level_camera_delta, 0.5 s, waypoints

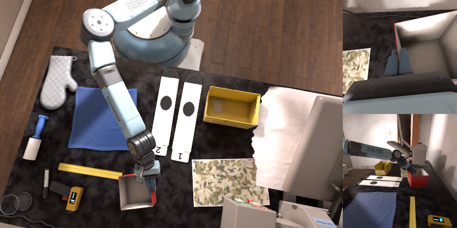R -82 956 -91, 13 65 -75, -99 6 -12, 7. Camera 1106, 0 97 23, 100 0 0

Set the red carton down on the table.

R480575484496500506498
